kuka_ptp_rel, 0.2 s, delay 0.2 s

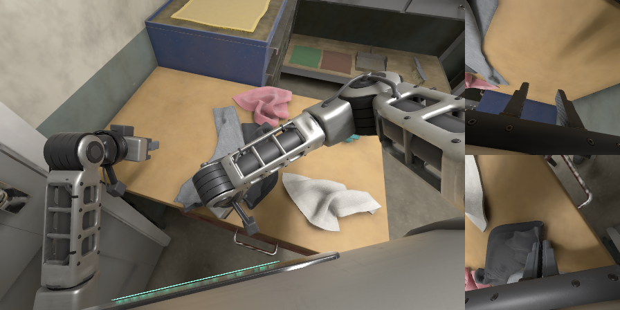R joints 64 16 -111 111 49 -96 71, 301 -76 823, 21 -30 -93, -52 77 -37, 4. L joints 2 5 -9 119 12 -81 -7, 460 146 906, 60 -23 -77, 35 94 0, 46. Torso joints 480. Base. Head -12 57. Camera 108 -13 1340, 53 -11 -84, -20 -98 0

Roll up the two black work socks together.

R: PTP_REL {A1 0.60, A2 5.50, A3 2.85, A4 1.92, A5 3.61, A6 5.53, A7 -4.95}
R: GRIP(0.0)
L: PTP_REL {A1 0.02, A2 -0.03, A3 -0.05, A4 -0.01, A5 -0.07, A6 -0.01, A7 0.02}
